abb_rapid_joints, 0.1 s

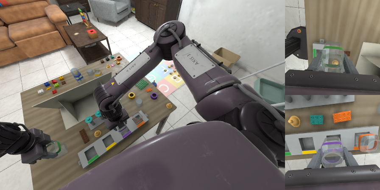R joints 95 13 -118 110 -63 -5 -4, 354 -18 121, 0 0 -100, 15 -99 0, 53. L joints 121 66 -133 127 -72 1 66, 366 281 203, 0 0 -100, 99 15 0, 53. Torso joints 780. Base. Head -28 55. Camera 119 -32 719, 50 -27 -82, -47 -88 0
T_ROB_R: MoveAbsJ [94.7,12.6,-117.7,109.6,-63.4,-4.5,-3.8], vmax, fine, tool0;
T_ROB_R: g_MoveTo 53.1;
T_ROB_L: MoveAbsJ [120.8,66.1,-132.6,127.5,-71.6,0.7,65.8], vmax, fine, tool0;
T_ROB_L: g_MoveTo 53.1;
Set_torso [779.7];
Set_base [0.0,0.0,0.0];
Set_head [-28.3,55.4];

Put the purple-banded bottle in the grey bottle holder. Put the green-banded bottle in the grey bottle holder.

T_ROB_R: MoveAbsJ [93.8,12.5,-118.3,109.0,-62.7,-5.4,-4.3], vmax, fine, tool0;
T_ROB_R: g_MoveTo 48.3;
T_ROB_L: MoveAbsJ [120.9,66.2,-132.7,127.5,-71.6,0.7,65.7], vmax, fine, tool0;
T_ROB_L: g_MoveTo 48.3;
Set_base [0.0,-0.1,0.0];
